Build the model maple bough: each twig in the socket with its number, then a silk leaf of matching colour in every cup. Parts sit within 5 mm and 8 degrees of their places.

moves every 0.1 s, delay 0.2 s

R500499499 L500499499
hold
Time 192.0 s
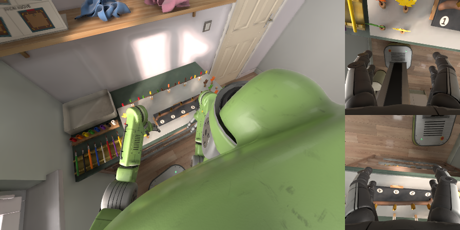C560 R542672335500600500419500442126t518426647i518574647m482574647r482426647e531633262 L461672314500600500581500559126t518574647i518426647m482426647r482574647e454625238 E464560

Re500506502 Le500499500
hold
L500500498
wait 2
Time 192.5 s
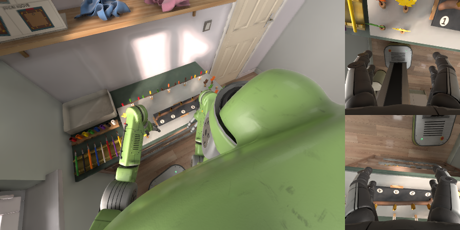C560 R542671335500600500419500441126t518426647i518574647m482574647r482426647e531634263 L461671314500600500581500559126t518574647i518426647m482426647r482574647e454623238 E464560

hold
B500499500
B502494499
B504486497
B507477495
B509469494
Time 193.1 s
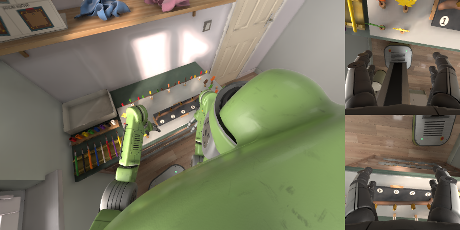C560 R543671335500600500419500442126t518426647i518574647m482574647r482426647e531634264 L461672314500600500581500559126t518574647i518426647m482426647r482574647e455624239 E464560

B512461493
B514454491
B515449490
B516445489
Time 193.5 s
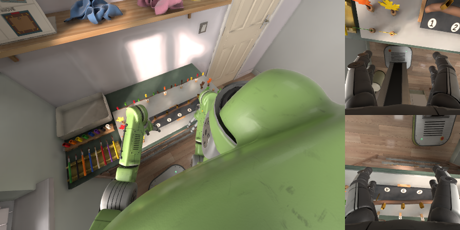C560 R543671335500600500419500442126t518426647i518574647m482574647r482426647e532634264 L461671314500600500581500559126t518574647i518426647m482426647r482574647e455624240 E464560

B517441488
B518438487
R501500499 B518437487
B518437488
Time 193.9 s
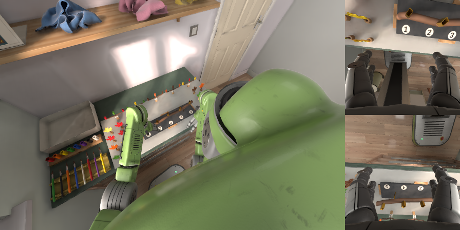C560 R543671335500600500419500442126t518426647i518574647m482574647r482426647e531634263 L461672314500600500581500559126t518574647i518426647m482426647r482574647e454624239 E464560

B518438488
B517441488
B516445489
B515449490
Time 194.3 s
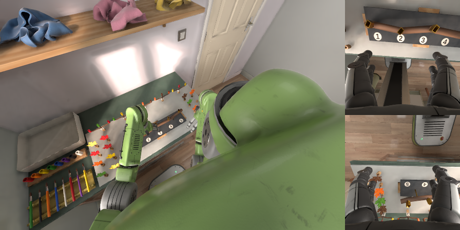C560 R542672335500600500419500442126t518426647i518574647m482574647r482426647e531634263 L460672313500600500581500559126t518574647i518426647m482426647r482574647e454623238 E464560

B514455491
B512462492
B509469494
B507477496
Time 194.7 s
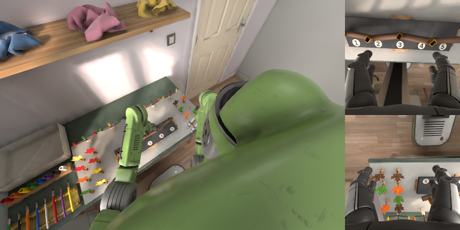C560 R542672334500600500419500442126t518426647i518574647m482574647r482426647e530634262 L460672313500600500581500559126t518574647i518426647m482426647r482574647e453623237 E464560

B504485497
hold
hold
hold
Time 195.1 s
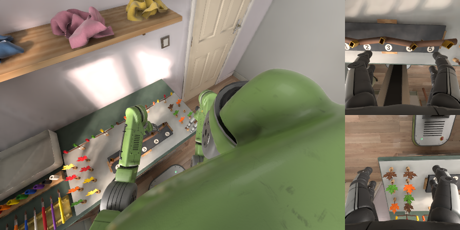C560 R542672334500600500419500442126t518426647i518574647m482574647r482426647e530634261 L460672313500600499581500559126t518574647i518426647m482426647r482574647e453623236 E464560

hold
hold
hold
hold
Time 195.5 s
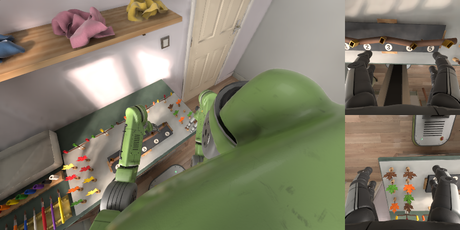C560 R543671335500600500419500442126t518426647i518574647m482574647r482426647e531634263 L461671314500600500581500559126t518574647i518426647m482426647r482574647e455624239 E464560

hold
hold
hold
E502500
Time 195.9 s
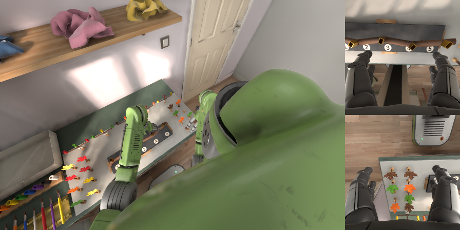C560 R542672335500600500419500442126t518426647i518574647m482574647r482426647e530634262 L460672313500600500581500559126t518574647i518426647m482426647r482574647e454623238 E464560

E518499
E548496
E582494
E606492
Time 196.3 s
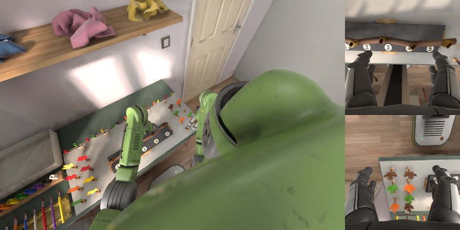C560 R544671334500600500418500443126t518426647i518574647m482574647r482426647e531634263 L462672314500600500582500557126t518574647i518426647m482426647r482574647e454624239 E465560

E612492
E599493
E568495
hold
